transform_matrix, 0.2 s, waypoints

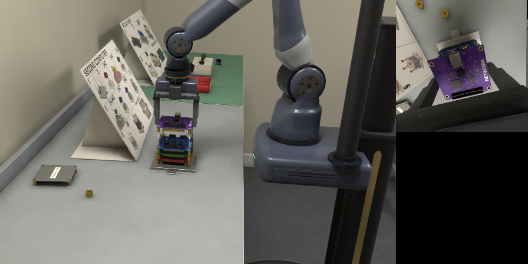R 406 96 127, 0 0 -100, -100 0 0, 95. Base. Camera 263 1322 605, 6 -92 -38, -100 -8 4
matrix: 0.002 -1.000 -0.001 0.406 -1.000 -0.002 0.000 0.096 0.000 0.001 -1.000 0.127; gripper: 0.095
base: 0.000 0.000 0.000

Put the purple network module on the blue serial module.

matrix: 0.002 -1.000 -0.001 0.405 -1.000 -0.002 -0.002 0.096 0.002 0.001 -1.000 0.123; gripper: 0.085
